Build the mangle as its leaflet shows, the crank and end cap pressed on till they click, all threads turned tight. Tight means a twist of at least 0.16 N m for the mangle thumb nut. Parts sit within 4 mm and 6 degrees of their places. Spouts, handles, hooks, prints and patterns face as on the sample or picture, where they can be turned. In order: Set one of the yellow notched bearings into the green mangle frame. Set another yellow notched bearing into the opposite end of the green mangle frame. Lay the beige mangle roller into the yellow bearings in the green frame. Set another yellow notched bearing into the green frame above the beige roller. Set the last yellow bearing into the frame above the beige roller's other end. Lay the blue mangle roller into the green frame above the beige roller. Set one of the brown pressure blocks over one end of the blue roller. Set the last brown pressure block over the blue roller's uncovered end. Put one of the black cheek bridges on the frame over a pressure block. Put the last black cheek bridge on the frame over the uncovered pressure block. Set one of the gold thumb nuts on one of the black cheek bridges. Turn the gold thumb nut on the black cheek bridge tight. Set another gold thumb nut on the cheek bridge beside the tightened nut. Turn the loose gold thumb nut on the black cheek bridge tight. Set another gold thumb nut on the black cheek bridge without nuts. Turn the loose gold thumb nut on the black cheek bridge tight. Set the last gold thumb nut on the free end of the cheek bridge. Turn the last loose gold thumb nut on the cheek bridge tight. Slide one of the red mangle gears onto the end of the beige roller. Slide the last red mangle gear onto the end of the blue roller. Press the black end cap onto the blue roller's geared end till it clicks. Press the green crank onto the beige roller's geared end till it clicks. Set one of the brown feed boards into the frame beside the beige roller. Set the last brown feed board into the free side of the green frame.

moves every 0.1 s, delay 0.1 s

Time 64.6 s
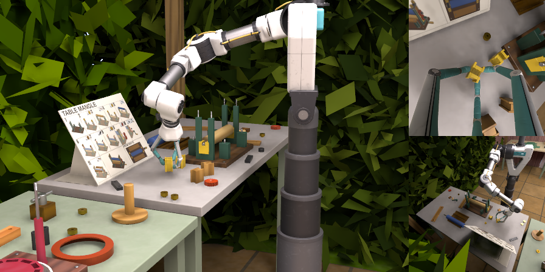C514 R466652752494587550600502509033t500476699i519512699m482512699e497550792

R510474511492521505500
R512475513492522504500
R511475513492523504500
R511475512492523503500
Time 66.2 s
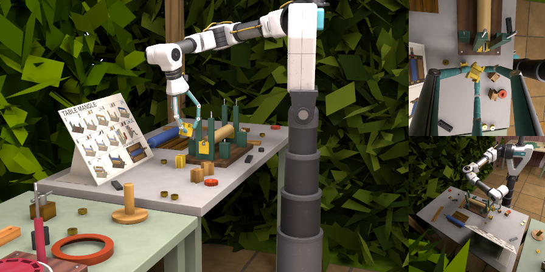C514 R483622768523596514556499417033t500476699i519512699m481511699e516543831

R513476514498524496500i492490497m507492497
R513475513498524495500e518491519
R512474512499524495500
R511473512499524494500
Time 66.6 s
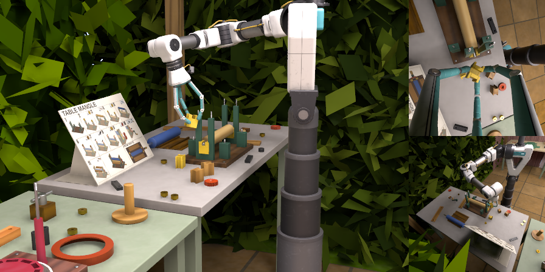C514 R488613773531595503528494404033t500476699i519511699m482511699e522540837

R511474512500524493500
R511473512500524493500
R511473511501523492500
R511473511501523492500
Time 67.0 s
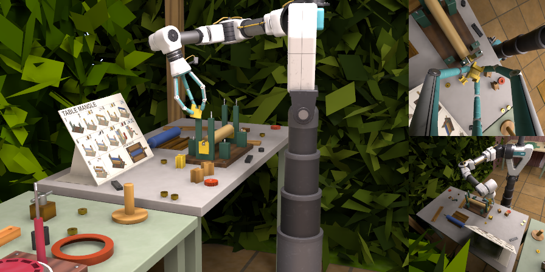C514 R491606776537593495504493400033t500476699i519511699m482511699e527538842

R511474511501522491500
R510479511502523491500
R510486511502522490500
R510503510502520491500m506491497
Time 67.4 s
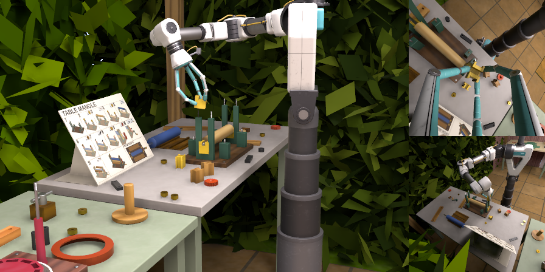C514 R495599780544589486478496403033t500476699i519511699m482511699e532536846

R509519508502517492500
R506528505502512494500
R504527502
R502518499
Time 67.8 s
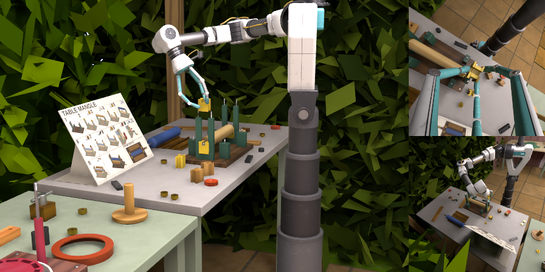C514 R497605782548585481463500407033t500475699i519511699m481511699e535540847

R501510498
hold
R501501499
hold
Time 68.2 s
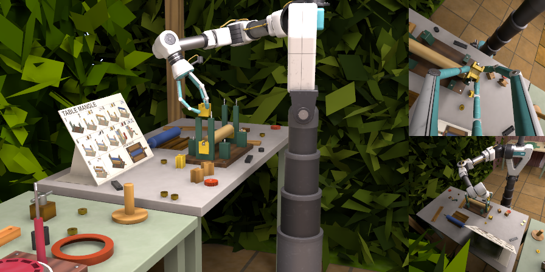C514 R497608782548585481462500407033t500475699i519511699m481511699e535541847

R501499499
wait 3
R501500499499501500500
R501502498498501500500
R501505498497501500500i493490497m506492498
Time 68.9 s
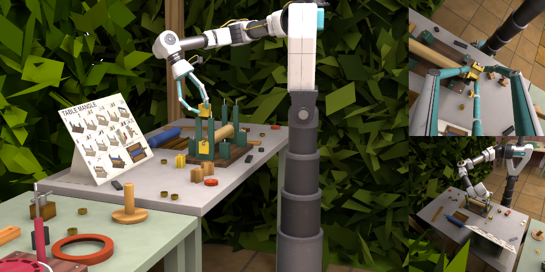C514 R497608782548585480462500408033t500475699i519511699m481511699e535541847

R501508498
R501510499
R501513499
R501520499
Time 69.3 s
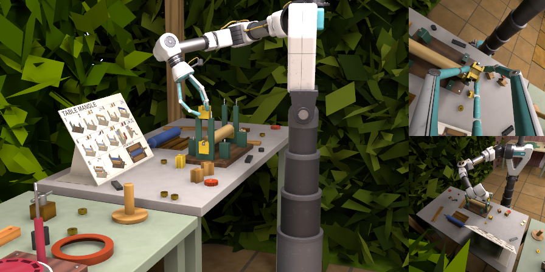C514 R497611782548585478461498408033t500475699i519511699m481511699e536542847

R501529498
R501537498
R500541498
R500538498
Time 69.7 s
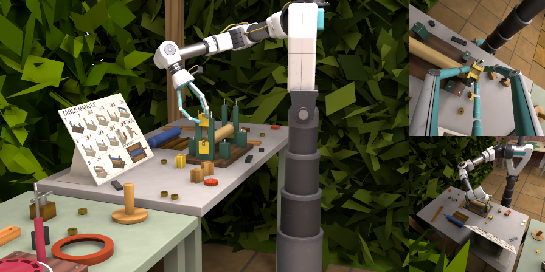C514 R497621782549585478461498408033t500475699i519511699m481511699e535547846

R501532498
R501524498
R501516499
R501509499
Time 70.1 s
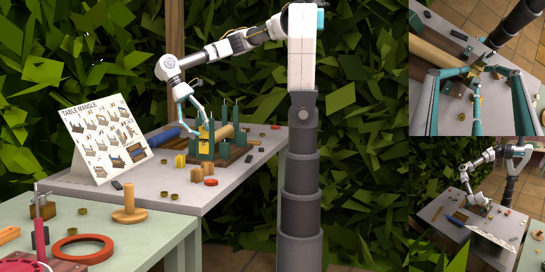C514 R497632781548585478461498408033t500475699i519511699m481511699e535551844

hold
hold
hold
Rt500508498i495493497m504494498
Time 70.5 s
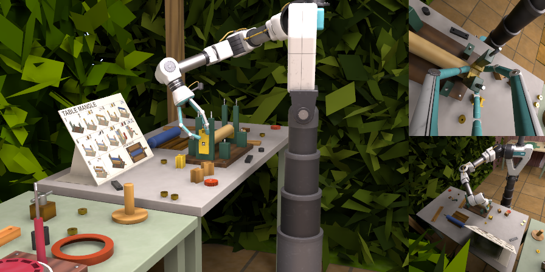C514 R497634781548585478461498408033t500475699i519511699m481511699e535551844

Rt500503499i498498499m501498499
Rt500499500i501500500m499500500
Rt500499500i501501500m499501500
Rt500499500i502501500m498501500
Rt500498500i502501500m498501500
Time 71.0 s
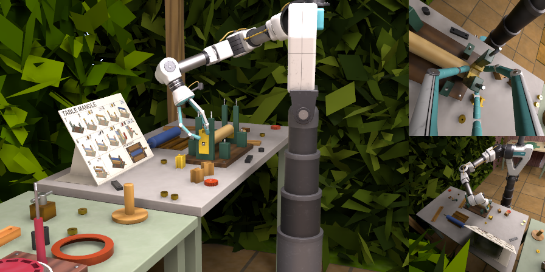C514 R497634782548585478461498408038t500473699i521513699m479512699e535551844

Rt500494500i507503500m493503500
Rm494503500
Rt500498500m495503500
hold
hold
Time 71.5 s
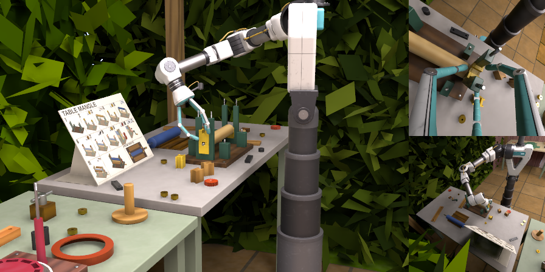C514 R497634782548585478461498408050t500468699i527515699m473516699e535551844

hold
R501492499
R501484499
R501469499
R501456498
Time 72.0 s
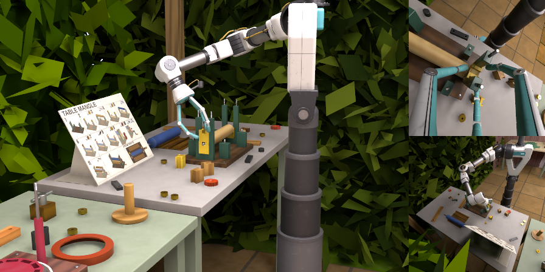C514 R497630782548585478461498408050t500468699i527515699m472516699e535550845

R501445498e500476507
R500440498t500497500i502502500m498501500
R500440498500498500500
R499445497500495502500m498501500
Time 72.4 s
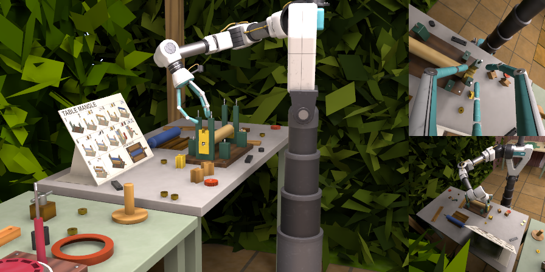C514 R497612781548585478462498408054t500466699i529517699m471516699e536542847

R496461495500489504500
R494479493500483507500
R493494492500479507500
R491500491500477508500
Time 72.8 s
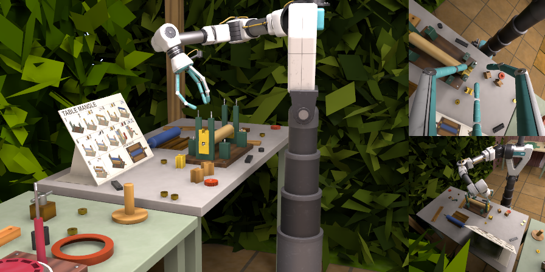C514 R495602781545588485477496403056t500465699i529517699m470517699e532538846

R491503491500477507500
R491505491500476507500
R491508492501476507500
R491511492501476506500e486494490
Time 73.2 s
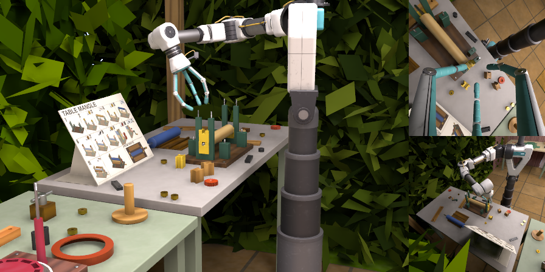C514 R491604779541591496504495400056t500465699i529517699m470517699e527537842

R492514491502476505500e484489489
R492517491502476505500e484491488
R492522491502475504500
R491526491502475503500
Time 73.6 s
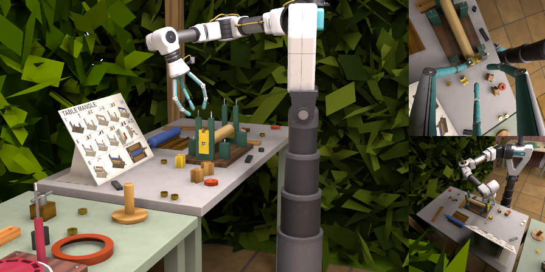C514 R488610777535593509531497405056t500465699i529517699m470517699e521535837

R491529492503475502500
R491530492503475501500
R491530492503476501500
R492528491504476500500
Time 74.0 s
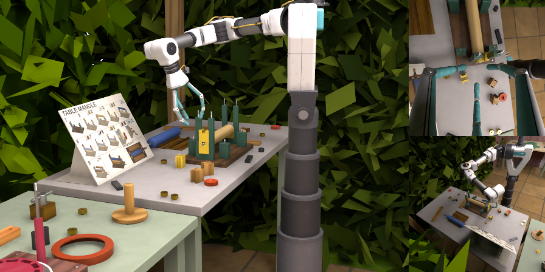C514 R484621775529593522559501419056t500465699i529517699m470517699e515538831

R492527491504476500500
R492525491505475499500
R491524492505475498500
R492522492505476497500
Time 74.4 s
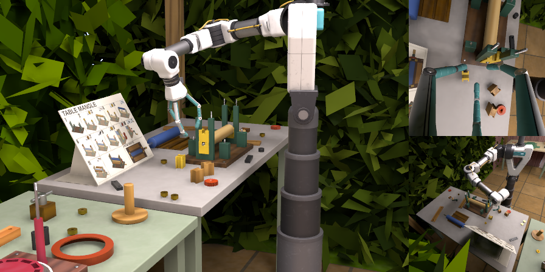C514 R481629774523592533577503436056t500465699i529517699m470517699e510540823

R492521492505476496500
R492521492506476496500
R492523492506477495500
R493525493506478495500
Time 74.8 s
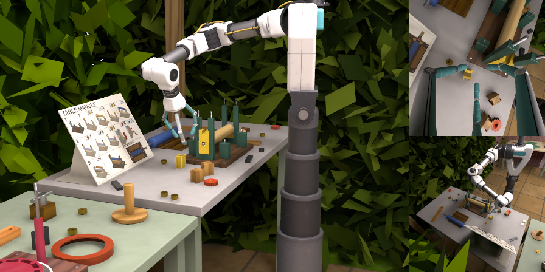C514 R478636772517588544591502459056t500465699i529517699m470517699e504543815

R494527494505483496500
R497527496504489498500
R499520497502494499500
R500512498
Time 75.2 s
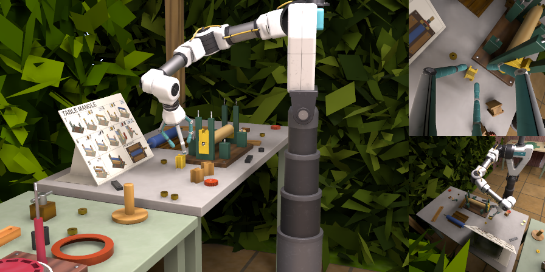C514 R476645772514585551597500474056t500465699i529517699m470517699e502547808

hold
hold
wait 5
R501504499
R501510499
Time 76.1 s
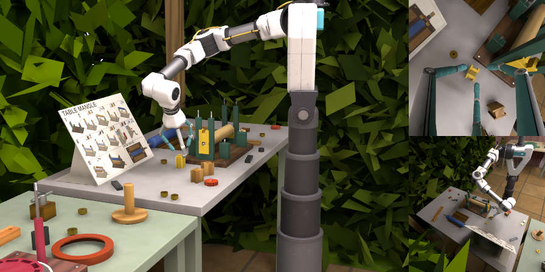C514 R475646771513585551597500475056t500465699i529517699m470517699e502547807

R501519499
R501523499
R501523499
R502519499
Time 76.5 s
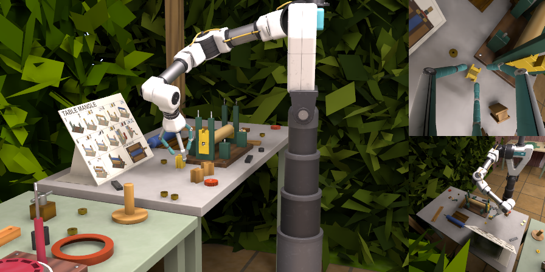C514 R476652772513585551597500475056t500465699i529517699m470517699e502551806

R501512499
hold
hold
Rt500502500i498498500m502499500
